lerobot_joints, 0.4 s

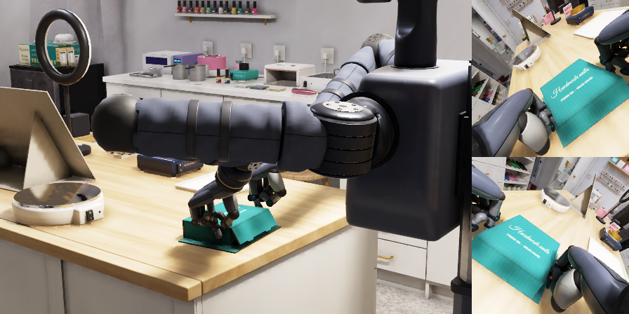R joints 106 40 -123 134 41 -62 105, 435 -89 31, -1 11 -99, 99 16 0, 0, tips 21 44 80, 17 48 124, 6 43 74, -10 40 67, -22 39 60. L joints 97 39 -114 136 41 -74 109, 422 81 32, 0 -12 -99, -100 4 0, 0, tips 21 -44 80, 17 -49 125, 6 -44 74, -10 -40 66, -22 -39 60. Torso joints 672. Base. Camera -500 1237 538, 59 -78 -23, -80 -60 -2
{"right_j1.pos": 105.8, "right_j2.pos": 39.8, "right_j3.pos": -122.9, "right_j4.pos": 134.0, "right_j5.pos": 40.9, "right_j6.pos": -61.6, "right_j7.pos": 104.7, "right_grip.pos": 0, "right_thumb_x.pos": 21.2, "right_thumb_y.pos": 43.8, "right_thumb_z.pos": 80.3, "right_index_x.pos": 17.1, "right_index_y.pos": 48.2, "right_index_z.pos": 124.5, "right_middle_x.pos": 6.1, "right_middle_y.pos": 43.3, "right_middle_z.pos": 74.1, "right_ring_x.pos": -10.0, "right_ring_y.pos": 39.8, "right_ring_z.pos": 66.6, "right_little_x.pos": -22.2, "right_little_y.pos": 38.7, "right_little_z.pos": 59.6, "left_j1.pos": 97.5, "left_j2.pos": 38.8, "left_j3.pos": -113.7, "left_j4.pos": 136.0, "left_j5.pos": 40.8, "left_j6.pos": -74.3, "left_j7.pos": 109.3, "left_grip.pos": 0, "left_thumb_x.pos": 21.3, "left_thumb_y.pos": -43.9, "left_thumb_z.pos": 80.5, "left_index_x.pos": 17.0, "left_index_y.pos": -49.3, "left_index_z.pos": 124.7, "left_middle_x.pos": 6.1, "left_middle_y.pos": -43.6, "left_middle_z.pos": 74.3, "left_ring_x.pos": -9.8, "left_ring_y.pos": -40.0, "left_ring_z.pos": 66.2, "left_little_x.pos": -22.3, "left_little_y.pos": -38.8, "left_little_z.pos": 59.6, "t1.pos": 672.0, "forward.pos": 0.0, "left.pos": 0.0, "turn_left.pos": 0.0}

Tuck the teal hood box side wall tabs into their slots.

{"right_j1.pos": 106.5, "right_j2.pos": 38.1, "right_j3.pos": -122.8, "right_j4.pos": 127.6, "right_j5.pos": 44.2, "right_j6.pos": -57.3, "right_j7.pos": 100.7, "right_grip.pos": 0, "right_thumb_x.pos": 21.4, "right_thumb_y.pos": 44.6, "right_thumb_z.pos": 81.0, "right_index_x.pos": 16.2, "right_index_y.pos": 50.6, "right_index_z.pos": 125.3, "right_middle_x.pos": 6.6, "right_middle_y.pos": 43.5, "right_middle_z.pos": 74.1, "right_ring_x.pos": -10.0, "right_ring_y.pos": 39.8, "right_ring_z.pos": 66.7, "right_little_x.pos": -21.8, "right_little_y.pos": 38.6, "right_little_z.pos": 60.1, "left_j1.pos": 98.0, "left_j2.pos": 38.9, "left_j3.pos": -113.0, "left_j4.pos": 130.0, "left_j5.pos": 43.3, "left_j6.pos": -69.8, "left_j7.pos": 104.3, "left_grip.pos": 0, "left_thumb_x.pos": 21.2, "left_thumb_y.pos": -44.0, "left_thumb_z.pos": 80.5, "left_index_x.pos": 17.3, "left_index_y.pos": -45.4, "left_index_z.pos": 123.2, "left_middle_x.pos": 5.7, "left_middle_y.pos": -43.1, "left_middle_z.pos": 74.0, "left_ring_x.pos": -9.9, "left_ring_y.pos": -40.0, "left_ring_z.pos": 66.1, "left_little_x.pos": -22.0, "left_little_y.pos": -38.4, "left_little_z.pos": 60.2, "t1.pos": 671.8, "forward.pos": 0.0, "left.pos": 0.0, "turn_left.pos": 0.0}
